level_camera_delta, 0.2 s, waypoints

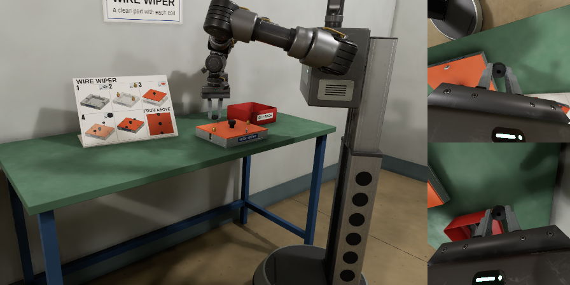R 29 338 1883, 0 100 1, -62 -1 79, 28. L 11 332 1380, 0 100 -1, -98 0 -19, 27. Base. Camera 481, 1 31 95, 100 -2 0

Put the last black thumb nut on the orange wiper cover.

R499497446499457500472 L535498528501484500473 B500500500
